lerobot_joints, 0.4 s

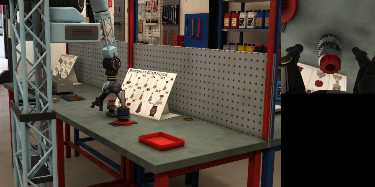R joints -58 73 -8 95 35 13 -108, 456 499 49, 2 1 -100, -64 77 0, 141, tips 0 -84 176, 30 124 157, 0 81 179, -30 125 157. Torso joints 872. Camera -356 -1657 544, 41 89 -17, 91 -42 1
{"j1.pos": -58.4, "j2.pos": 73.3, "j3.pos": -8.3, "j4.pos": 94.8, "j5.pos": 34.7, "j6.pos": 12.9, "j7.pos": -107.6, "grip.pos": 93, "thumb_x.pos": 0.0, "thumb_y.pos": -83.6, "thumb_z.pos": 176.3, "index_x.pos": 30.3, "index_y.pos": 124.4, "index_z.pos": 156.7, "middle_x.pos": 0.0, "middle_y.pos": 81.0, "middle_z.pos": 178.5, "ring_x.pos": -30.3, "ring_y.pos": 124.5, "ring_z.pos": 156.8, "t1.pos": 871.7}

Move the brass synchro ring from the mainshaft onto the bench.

{"j1.pos": -57.3, "j2.pos": 61.6, "j3.pos": -6.1, "j4.pos": 106.2, "j5.pos": 32.7, "j6.pos": 6.3, "j7.pos": -107.4, "grip.pos": 75, "thumb_x.pos": 0.0, "thumb_y.pos": -71.4, "thumb_z.pos": 175.5, "index_x.pos": 30.3, "index_y.pos": 124.6, "index_z.pos": 156.6, "middle_x.pos": 0.0, "middle_y.pos": 64.0, "middle_z.pos": 177.6, "ring_x.pos": -30.3, "ring_y.pos": 124.7, "ring_z.pos": 156.6, "t1.pos": 871.7}
